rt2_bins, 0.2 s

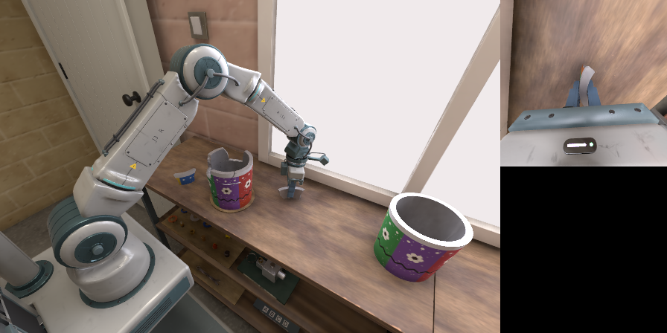R 574 -184 28, -12 1 -99, -83 -54 10, 13. Camera 35 -432 579, 63 50 -60, 61 -80 -2

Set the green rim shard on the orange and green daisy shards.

0 128 128 147 128 128 128 255
